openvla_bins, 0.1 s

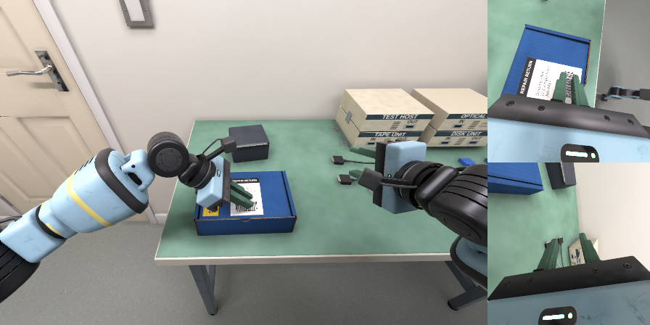R 235 -1 444, -18 -24 96, -10 -96 -26, 41. L 7 87 498, 70 49 52, 4 70 -72, 11. Base. Head -1 42. Camera 488, 0 -74 -67

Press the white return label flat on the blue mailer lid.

128 128 128 128 128 128 94 120 122 122 128 128 128 65 128 128 128 128 128
